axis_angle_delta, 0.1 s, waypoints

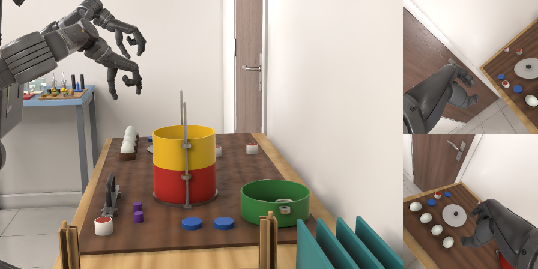R 461 -80 214, 10 16 -98, 94 32 14, 38, tips 15 8 125, 15 79 126, 6 43 74, -10 40 66, -22 39 60. L 467 263 300, 25 -5 -97, -95 16 -26, 25, tips 15 -27 125, 23 -66 125, 7 -67 125, -10 -40 66, -22 -39 59. Base. Camera 556 -1627 456, 8 97 -24, 100 -8 -2

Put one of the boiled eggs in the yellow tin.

right position: -0.3 4.9 -2.4; rotation: 0.32 0.59 0.74 3.6; gripper: 3.5; thumb: 0.0 0.3 0.0; index: 0.0 0.2 0.0; middle: 0.0 0.0 0.0; ring: 0.0 0.0 0.0; little: 0.1 0.0 0.0
left position: 0.0 0.0 0.0; rotation: 0.68 -0.40 0.62 0.1; gripper: 2.5; thumb: 0.0 0.0 -0.1; index: 0.0 0.0 0.0; middle: 0.0 0.0 0.0; ring: 0.0 0.0 0.0; little: 0.0 0.0 0.0
base: 0.0 0.1 0.0
